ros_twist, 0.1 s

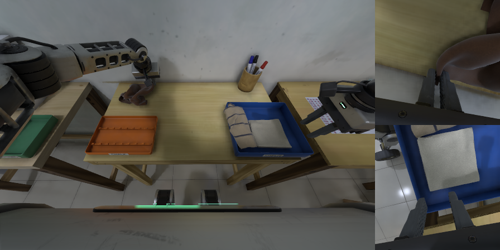R 316 -375 124, 7 9 -99, 100 -1 7, 36. L 652 180 33, 38 -1 -93, -5 100 -3, 9. Base. Head 0 56. Camera 111 0 447, 56 0 -83, 0 -100 0

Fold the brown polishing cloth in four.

right_twist: {linear: {x: 0.014, y: 0.004, z: 0.018}, angular: {x: 0.00, y: 0.00, z: 0.00}}
right_gripper: {position: 0.036}
left_twist: {linear: {x: -0.032, y: 0.009, z: 0.088}, angular: {x: 0.00, y: -0.02, z: 0.09}}
left_gripper: {position: 0.005}
cmd_vel: {linear: {x: 0.000, y: 0.000}, angular: {z: 0.00}}
head: {pan: 0.00, tilt: 0.00}
